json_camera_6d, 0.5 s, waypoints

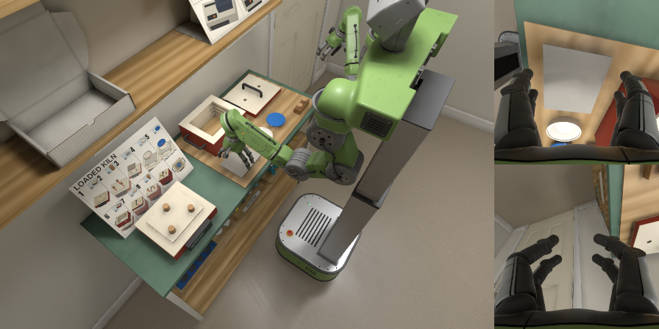R 411 -579 1488, -20 28 94, -81 50 -32, 51, tips 18 -34 147, 18 34 147, -18 34 147, -18 -34 147. L -51 -28 1290, 3 54 84, -90 -36 26, 126, tips 18 74 146, 18 -74 147, -18 -74 147, -18 74 147. Base. Camera 1116, -3 -57 -82
{"right": {"position": [0.411, -0.579, 1.488], "rotation": [0.559, 0.819, -0.127, -0.805, 0.500, -0.318], "gripper": 0.051, "thumb": [0.018, -0.034, 0.147], "index": [0.018, 0.034, 0.147], "middle": [-0.018, 0.034, 0.147], "ring": [-0.018, -0.034, 0.147]}, "left": {"position": [-0.051, -0.028, 1.290], "rotation": [-0.445, 0.757, -0.478, -0.895, -0.361, 0.261], "gripper": 0.126, "thumb": [0.018, 0.074, 0.146], "index": [0.018, -0.074, 0.147], "middle": [-0.018, -0.074, 0.147], "ring": [-0.018, 0.074, 0.147]}, "base": [0.000, 0.000, 0.000]}

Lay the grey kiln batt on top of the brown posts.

{"right": {"position": [0.411, -0.579, 1.487], "rotation": [0.559, 0.820, -0.126, -0.805, 0.500, -0.318], "gripper": 0.052, "thumb": [0.018, -0.034, 0.147], "index": [0.018, 0.034, 0.147], "middle": [-0.018, 0.034, 0.147], "ring": [-0.018, -0.034, 0.147]}, "left": {"position": [-0.031, -0.042, 1.313], "rotation": [-0.580, 0.682, -0.444, -0.814, -0.463, 0.352], "gripper": 0.126, "thumb": [0.018, 0.075, 0.146], "index": [0.018, -0.074, 0.147], "middle": [-0.018, -0.074, 0.147], "ring": [-0.018, 0.074, 0.147]}, "base": [0.000, 0.000, 0.000]}
